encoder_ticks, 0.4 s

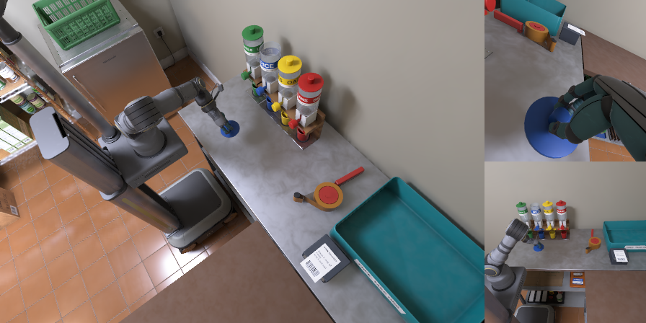R joints 83 44 82 138 88 -81 -11, 372 -153 130, 33 -10 -94, -31 -95 0, 15, tips 12 23 104, 21 50 105, 3 51 105. Torso joints 587. Base. Camera 131 -777 1082, 18 42 -89, 81 -58 -12
2988,2543,2980,3614,3050,1125,1926,15,12,23,104,21,50,105,3,51,105,587,0,0,2048

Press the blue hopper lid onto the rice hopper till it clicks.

3139,2537,3225,3530,3112,1126,1614,0,16,48,94,17,33,98,3,43,101,587,0,0,2048
